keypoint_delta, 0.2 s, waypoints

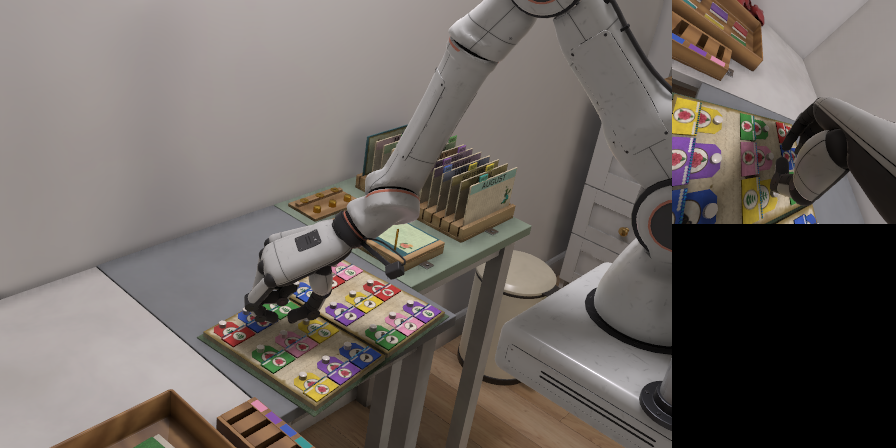R -20 788 1081, -16 98 15, -95 -11 -29, 4, tips 24 47 155, 26 84 157, 8 61 105, -14 57 94, -30 55 85. Base. Camera 825, 5 48 88, 100 -9 0

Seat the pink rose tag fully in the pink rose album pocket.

R505521488496499497505500500t500502500i499500500m500501501r500500501l501501500 B499500500
